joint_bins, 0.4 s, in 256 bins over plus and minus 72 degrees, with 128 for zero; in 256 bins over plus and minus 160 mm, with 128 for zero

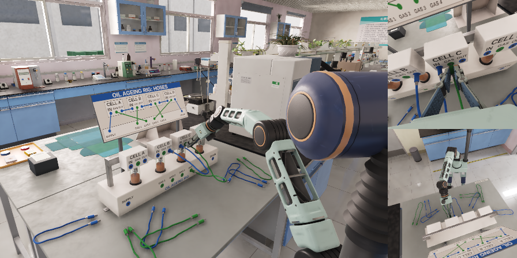R joints 9 42 -1 60 32 40 -46, 826 -35 222, 67 23 -70, 32 -95 -1, 13. Torso joints 273. Base. Camera -209 481 727, 83 -43 -34, -45 -89 2

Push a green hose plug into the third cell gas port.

126 134 129 120 128 127 129 0 128 128 128 128
